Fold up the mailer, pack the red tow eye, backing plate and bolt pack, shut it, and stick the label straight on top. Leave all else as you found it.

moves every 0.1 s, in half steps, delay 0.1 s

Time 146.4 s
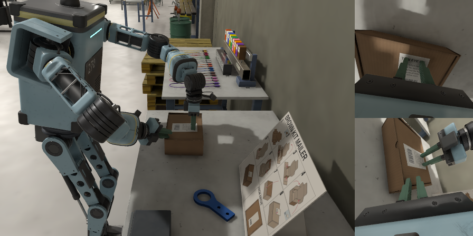C528 R492656516571543555552415498014e450589422 L519660537500600500496500400030e476582597

L496504501
L490504500
L478506502
L467506500
L460506501
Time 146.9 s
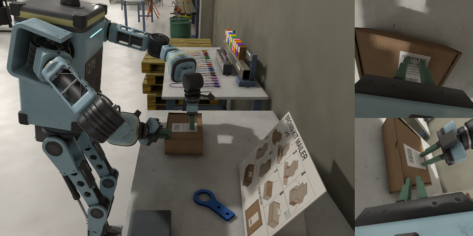C528 R492656516571543555553415498013e450589422 L516660537502600500496500400030e477582600

L459504499
L460504501
L460504501
L463504501
L463504501
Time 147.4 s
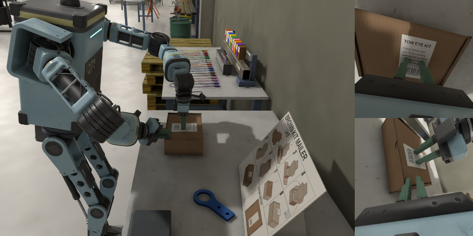C528 R492656516571543555553415498014e450589422 L507660537501600500496500400030e477582604

L463504501
L463504501
L467506500
L476506501
R503504500 L483504501
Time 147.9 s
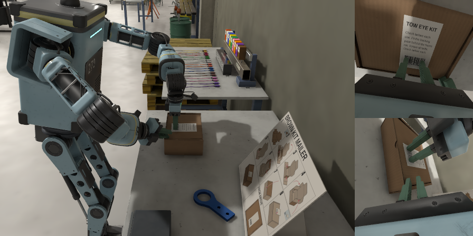C528 R491656516571543555553415498014e450589422 L498660538501600500496500400029e476583608

hold
L494504499
hold
hold
R503484500 L497486500
R502464499 L497464502
